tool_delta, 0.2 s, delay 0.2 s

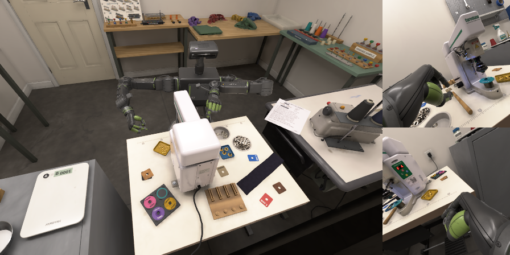R -230 752 677, 87 46 -19, -21 -1 -98, 0, tips 21 44 80, 17 48 125, 6 44 74, -10 40 66, -22 39 60. L 118 648 688, -23 65 -73, -9 73 68, 4, tips 15 -33 124, 16 -61 126, 6 -44 74, -10 -40 66, -22 -39 60. Base. Camera 1515, 3 73 68, 100 -4 0

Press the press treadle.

R421485553508471495500t500500500i500500500m500500501r500500500l500500500 L500500500500500500499t500500500i500500500m500500500r500500499l501500500 B500500500
